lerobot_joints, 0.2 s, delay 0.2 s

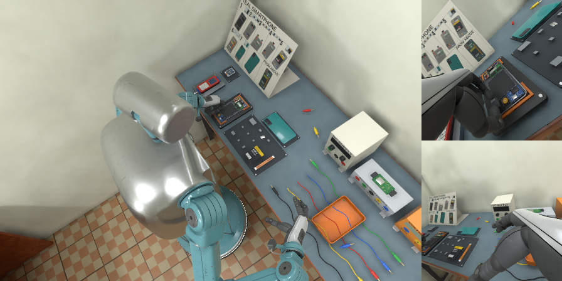R joints -29 29 56 132 105 -82 15, 268 -325 226, 0 82 -57, 100 0 0, 96, tips 15 -12 123, 21 106 124, 4 106 125. L joints -18 41 -12 135 4 -63 42, 343 267 23, 8 -1 -100, -100 -2 -8, 8, tips 18 -30 107, 18 -63 108, 7 -44 67. Torso joints 330. Base. Camera 98 -472 1224, 10 46 -88, 84 -52 -17
{"right_j1.pos": -29.5, "right_j2.pos": 28.7, "right_j3.pos": 56.0, "right_j4.pos": 131.5, "right_j5.pos": 105.4, "right_j6.pos": -81.5, "right_j7.pos": 15.1, "right_grip.pos": 100, "right_thumb_x.pos": 15.0, "right_thumb_y.pos": -12.0, "right_thumb_z.pos": 123.1, "right_index_x.pos": 21.2, "right_index_y.pos": 105.6, "right_index_z.pos": 124.2, "right_middle_x.pos": 4.0, "right_middle_y.pos": 106.3, "right_middle_z.pos": 125.3, "left_j1.pos": -18.3, "left_j2.pos": 41.0, "left_j3.pos": -12.4, "left_j4.pos": 135.1, "left_j5.pos": 4.1, "left_j6.pos": -63.3, "left_j7.pos": 41.8, "left_grip.pos": 9, "left_thumb_x.pos": 17.5, "left_thumb_y.pos": -30.0, "left_thumb_z.pos": 106.6, "left_index_x.pos": 17.7, "left_index_y.pos": -62.8, "left_index_z.pos": 108.3, "left_middle_x.pos": 6.7, "left_middle_y.pos": -43.9, "left_middle_z.pos": 67.1, "t1.pos": 330.4, "forward.pos": 0.0, "left.pos": 0.0, "turn_left.pos": 0.0}

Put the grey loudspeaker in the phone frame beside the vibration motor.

{"right_j1.pos": -29.5, "right_j2.pos": 28.7, "right_j3.pos": 56.0, "right_j4.pos": 131.5, "right_j5.pos": 105.4, "right_j6.pos": -81.5, "right_j7.pos": 15.1, "right_grip.pos": 100, "right_thumb_x.pos": 15.0, "right_thumb_y.pos": -12.0, "right_thumb_z.pos": 123.1, "right_index_x.pos": 21.2, "right_index_y.pos": 105.6, "right_index_z.pos": 124.3, "right_middle_x.pos": 4.0, "right_middle_y.pos": 106.3, "right_middle_z.pos": 125.3, "left_j1.pos": -18.0, "left_j2.pos": 39.9, "left_j3.pos": -12.4, "left_j4.pos": 133.1, "left_j5.pos": 5.1, "left_j6.pos": -62.8, "left_j7.pos": 42.6, "left_grip.pos": 6, "left_thumb_x.pos": 17.1, "left_thumb_y.pos": -31.6, "left_thumb_z.pos": 105.6, "left_index_x.pos": 18.1, "left_index_y.pos": -59.7, "left_index_z.pos": 107.1, "left_middle_x.pos": 6.7, "left_middle_y.pos": -43.9, "left_middle_z.pos": 67.7, "t1.pos": 330.4, "forward.pos": 0.0, "left.pos": -0.1, "turn_left.pos": 0.0}
